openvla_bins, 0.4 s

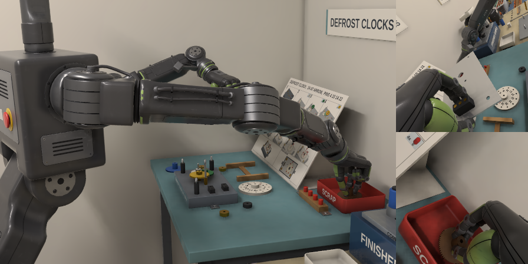R 405 154 1326, 15 93 33, 79 -32 52, 7, tips 15 33 124, 24 55 126, 6 56 125, -10 43 56, -22 41 51. L 98 -69 1533, 25 97 -2, -64 18 75, 26, tips 16 -25 124, 24 -66 126, 6 -66 126, -11 -43 56, -22 -42 51. Base. Camera 514, -3 -97 -24

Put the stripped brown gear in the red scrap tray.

127 127 128 128 128 128 0 128 128 128 128 128 128 128 128 128 128 128 128 128 128 128 128 128 128 128 128 128 29 128 128 128 128 128 128 128 128 128 128 128 128 128 128 128 128 128 128
